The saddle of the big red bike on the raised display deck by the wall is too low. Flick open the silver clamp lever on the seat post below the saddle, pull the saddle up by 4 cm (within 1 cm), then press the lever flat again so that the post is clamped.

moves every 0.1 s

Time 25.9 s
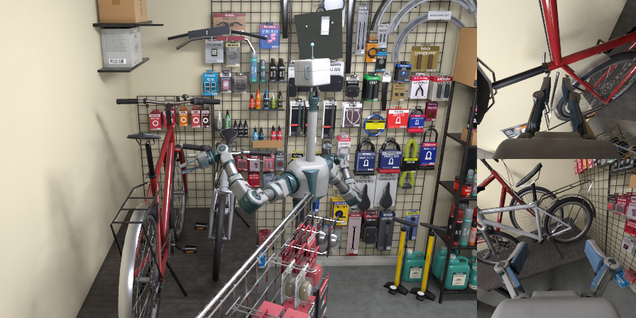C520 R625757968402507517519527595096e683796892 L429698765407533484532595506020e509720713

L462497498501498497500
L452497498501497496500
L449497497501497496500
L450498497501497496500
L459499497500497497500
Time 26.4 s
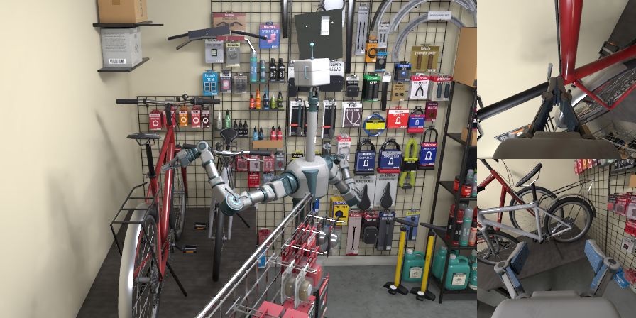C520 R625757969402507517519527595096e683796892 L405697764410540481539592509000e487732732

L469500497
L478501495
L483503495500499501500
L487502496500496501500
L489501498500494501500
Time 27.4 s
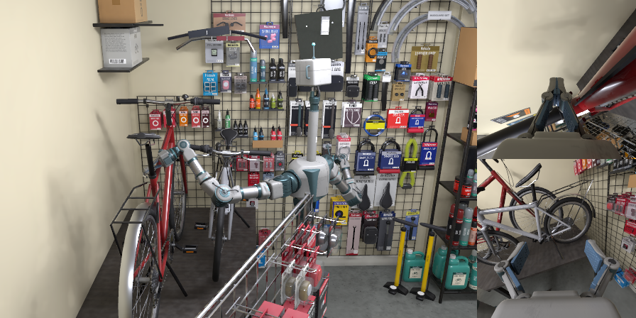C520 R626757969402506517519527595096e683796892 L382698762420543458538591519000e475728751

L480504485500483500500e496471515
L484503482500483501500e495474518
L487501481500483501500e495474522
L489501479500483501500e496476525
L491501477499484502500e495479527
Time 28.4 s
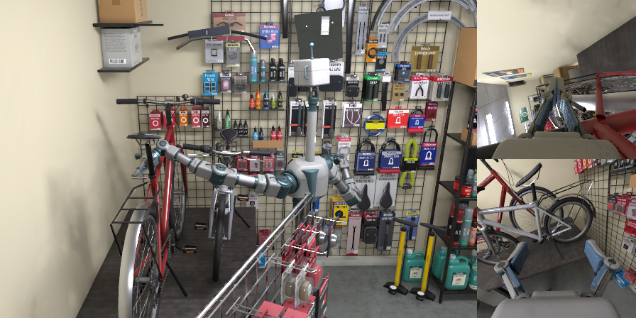C520 R625757969402507517518527595096e683796892 L372699749448540425522592533000e472709772

hold
hold
L506494506500503501500
L513488516499507501500e506500472
L522482524498511502500e512496461
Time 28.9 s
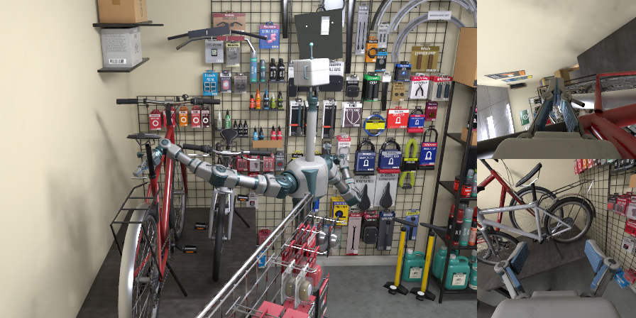C520 R625757969402507517519527595096e683796892 L374697753444539427523592531000e473709766

L531478528497513504540e516494458
L537476527496513505540e517494462
L539475524495512505540e516497468
L539475522495511506540
L539474521495511506533
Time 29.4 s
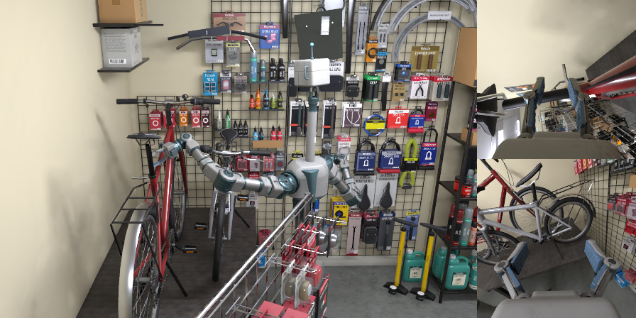C520 R625757968402507517519527595096e683796892 L393685766425527439520596518052e482707746

L539472520494511507500
L537470517494511507500
L526463508495512508500
L514457499495512508500
L504458492496511508500
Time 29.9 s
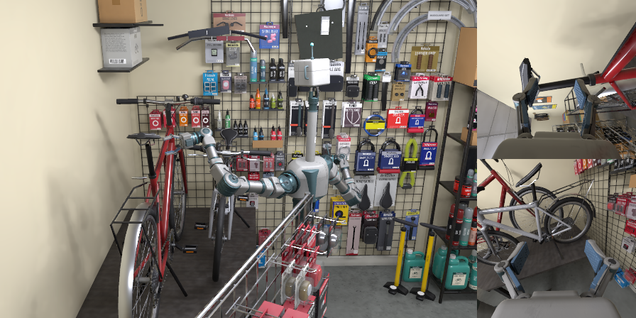C520 R625757969402507517519527595096e683796892 L408670772412511454509599506065e486709738

L498464490497509507500
L497472491498507505500
L498479493498505504500
L500488496
hold
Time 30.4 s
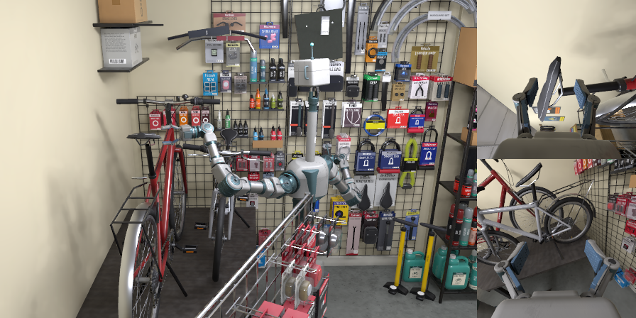C520 R625757969402507517519527595096e683796892 L407655768406501466500600500065e487709736

hold
hold
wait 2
L502499499500501500500
hold
L502498499
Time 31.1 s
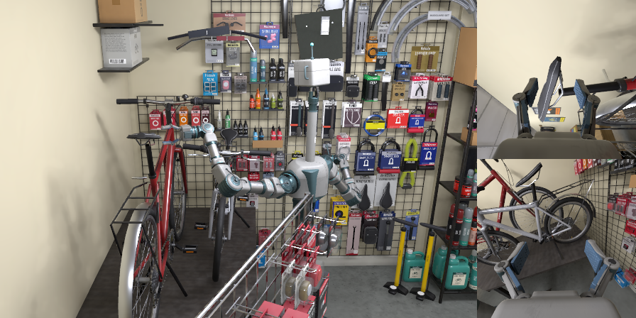C520 R625757969402507517519527595096e683796892 L407655768406500467500600500065e488709736

hold
L502498499
hold
L498498498
L491498497
L483498497
L475498496
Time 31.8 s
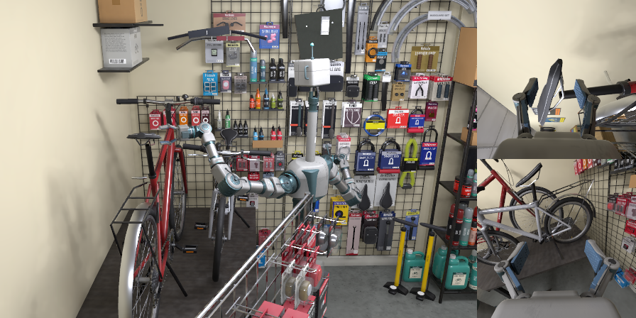C520 R625757969402507517519527595096e683796892 L403654767406500466500600500065e487708737

L475497495
L481497496e498493506
L488497497500499501500
L493498497
L496498498
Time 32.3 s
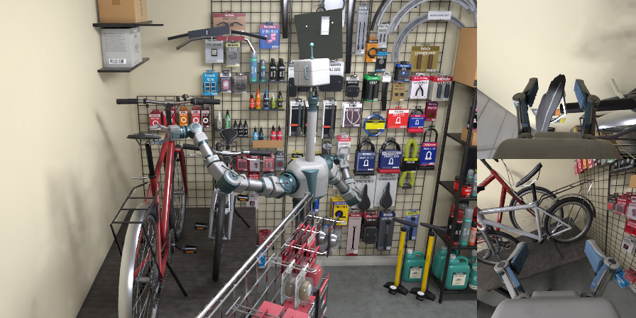C520 R625757969402507517519527595096e683796892 L392654766406500465500600500065e486706741

hold
hold
L502499500500501500460
L502499500500500500460
L502498499500500500460
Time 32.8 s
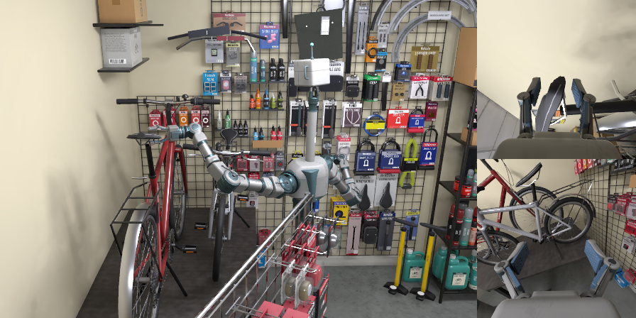C520 R625757969402507517519527595096e683796892 L392654766406500466500600500048e485706741

L501498500500500500460
L502498499500500500469
hold
L501497499
L501494498
L502490497
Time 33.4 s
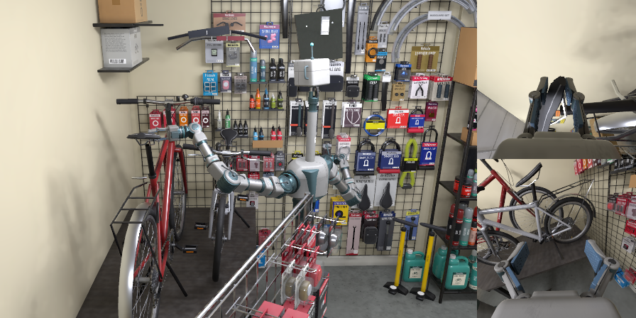C520 R625757969402507517519527595096e683796892 L392654766406500466500600500030e485706741

L502483495
L502478493
L502476493
L502478493
L501481495
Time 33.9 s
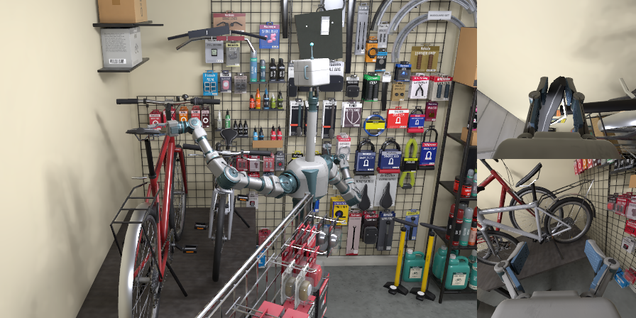C520 R625757969402507517519527595096e683796892 L392647764406501466501600500030e485702743

L501483496
L502487497
hold
hold
hold
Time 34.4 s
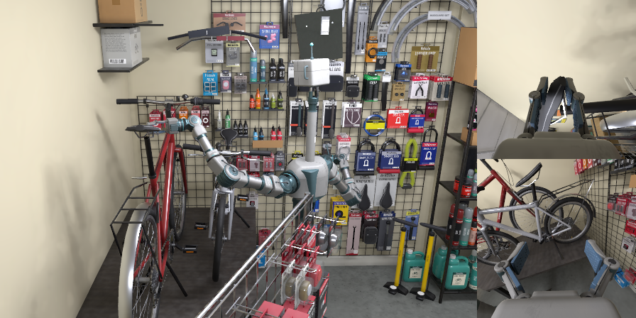C520 R625757969402507517519527595096e683796892 L392644763406501466501600500030e485700745

L502497499500500501530
L504498500
L513499503500499500500
L525499508500498499500
L537499513501498499500
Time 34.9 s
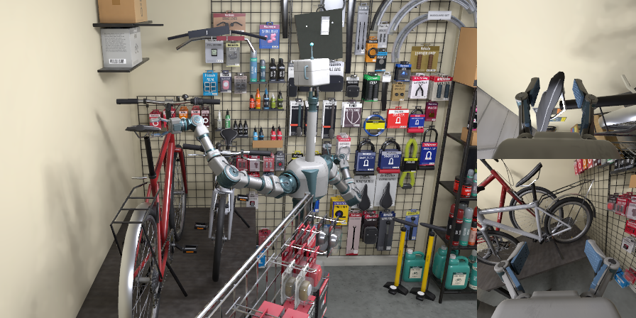C520 R625757968402507517519527595096e683796892 L397644764407501464501600500060e486701743

L544502517501497498500
L538517516502493495500e503499497
L525533512504490493500
L510544508505489492500
L498550504506489491474
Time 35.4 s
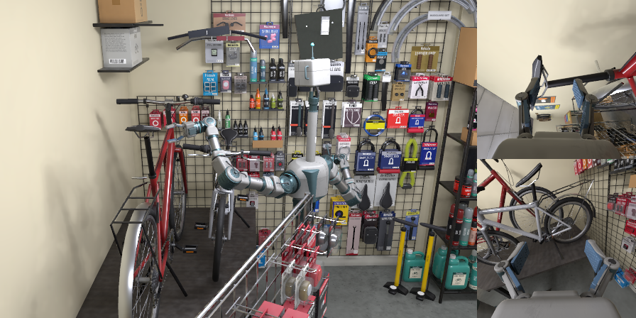C520 R625757969402507517519527595096e683796892 L412654771411509455508600505060e486702742

L491552500506488491500
L486548496506487492500e494502508
L478539491507485495500e496493511
L471530486508484498500e496486517
L466525483508483499500e493486524
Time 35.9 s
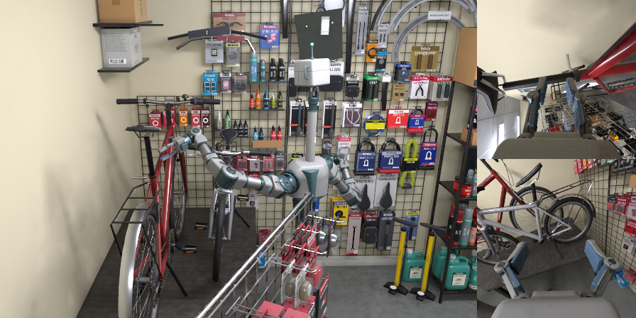C520 R625757969402507517519527595096e683796892 L403680770427526437517597520034e483702747

L464522481507483500500e488491531
L464521481507484501500
L464522481506485501500
L470519480505489501500
L477515479503494501500
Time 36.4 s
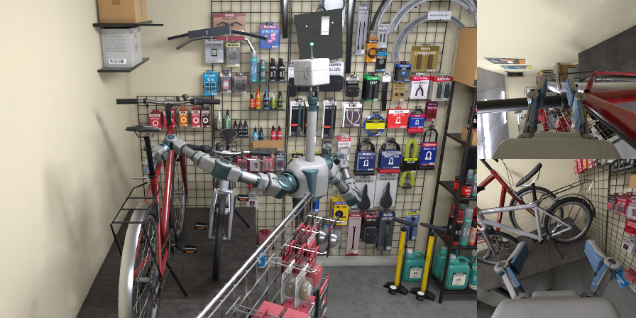C520 R624757969402507517519527595096e683796892 L382693759451536420508593537034e476700768

L485510480502497500500
L491506483
L496502491
hold
hold
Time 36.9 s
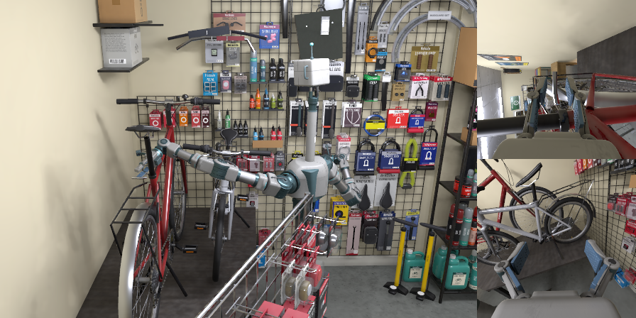C520 R625757968402507517519527595096e683796892 L376697752453537420507592539034e474702773

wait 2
L502498499
hold
L503497499
hold
L502498499
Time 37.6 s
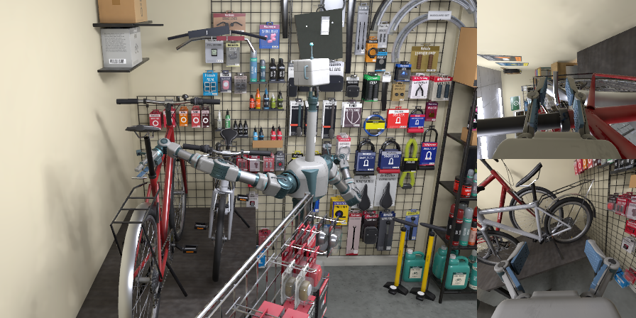C520 R625757969402507517519527595096e683796892 L377697752453537420507592539034e474702772

hold
hold
L498501494
L494504487
L493505485500501501500
L493504487
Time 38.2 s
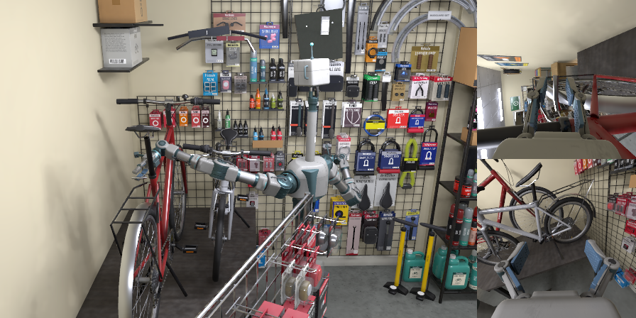C520 R625757969402507517519527595096e683796892 L374699748453537420507592539034e474703774

L495503488
L497501492
L500500496
hold
hold
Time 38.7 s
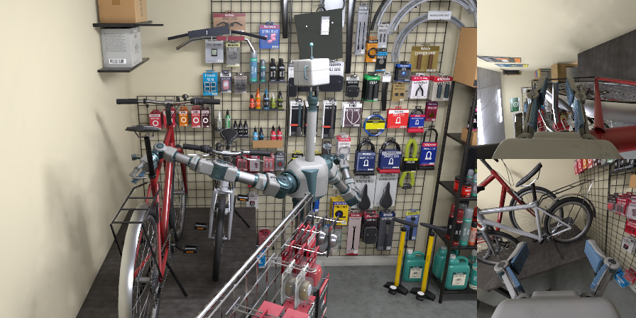C520 R625757969402507517519527595096e683796892 L371700745452537420506592538034e473704776

L502498500500500500466
hold
hold
hold
hold
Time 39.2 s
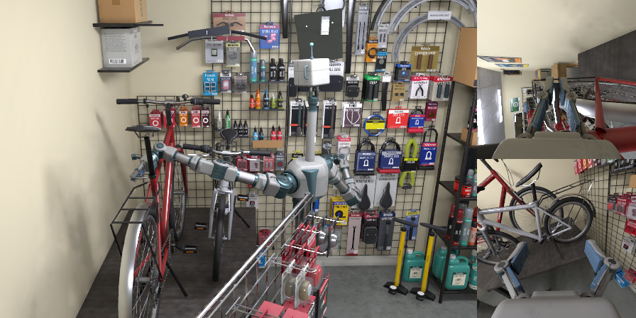C520 R625757969402507517519527595096e683796892 L371700745452536420506592538010e473704777

hold
L502500501500501499500
L502500504501505497500
L502499509503509495500
L503499513503513492500
